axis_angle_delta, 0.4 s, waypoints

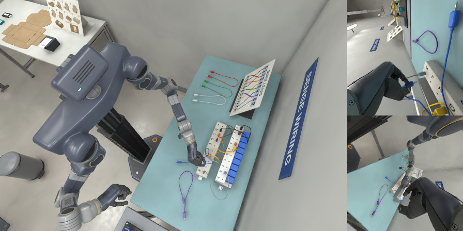R 281 -303 348, 56 10 -82, -18 98 0, 14, tips 15 26 124, 15 68 125, 6 43 74, -10 40 66, -22 39 59. L 512 16 123, 86 -7 -51, 2 99 -10, 1, tips 17 -35 124, 17 -57 126, 7 -45 62, -10 -43 56, -22 -42 51. Base. Camera 574 -204 1222, -29 35 -89, 89 44 -12

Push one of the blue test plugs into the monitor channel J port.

right position: 0.0 0.0 0.0; gripper: 1.4; thumb: 0.0 0.0 0.0; index: 0.0 0.0 0.0; middle: 0.0 0.0 0.0; ring: 0.0 0.0 0.0; little: 0.0 0.0 0.0
left position: 0.9 0.2 -3.9; rotation: 0.37 -0.74 0.56 2.4; gripper: 0.0; thumb: 0.2 -1.5 -0.5; index: 0.2 1.6 -0.7; middle: 0.0 0.0 0.0; ring: 0.0 0.0 0.0; little: 0.1 0.1 0.0
base: 0.0 0.0 0.0
